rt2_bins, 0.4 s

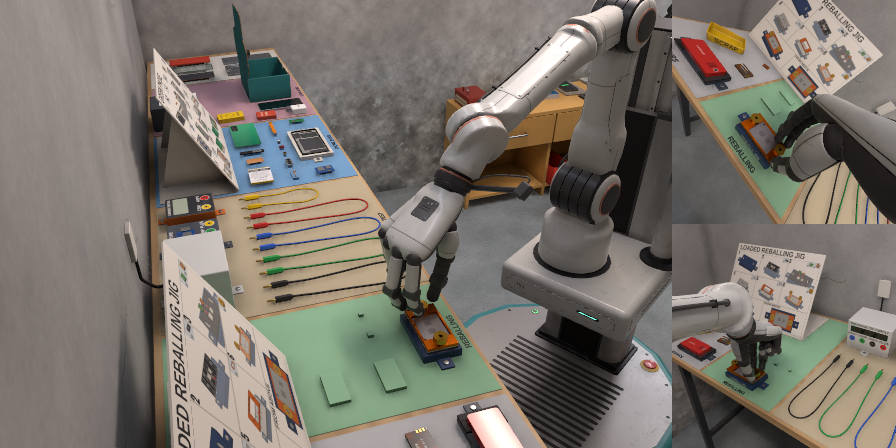R 581 -39 53, 1 0 -100, 99 -11 1, 27, tips 21 40 178, 34 88 178, 8 89 178, -13 57 84, -31 58 76. Base. Camera 1254 452 721, -59 -61 -53, -70 71 -4

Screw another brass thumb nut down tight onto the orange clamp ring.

0 128 127 127 129 126 130 209 128 129 128 128 128 128 128 128 128 127 129 132 128 126 131 128 128 128
